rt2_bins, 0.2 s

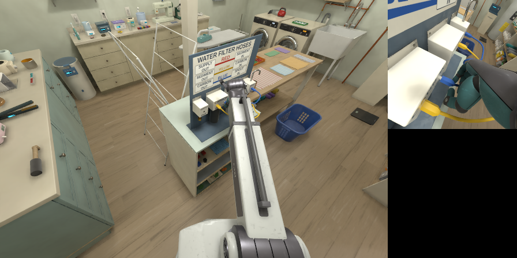R 728 -33 1092, 13 32 -94, 57 -80 -19, 2, tips 17 32 104, 18 63 105, 6 36 87, -9 32 78, -18 32 70. Base. Head 0 49. Camera 32 171 1682, 66 0 -75, 0 -100 0

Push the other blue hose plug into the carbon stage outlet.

0 128 128 128 128 128 128 254 128 129 128 128 126 128 128 128 128 128 128 128 128 128 128 128 128 128 128 128
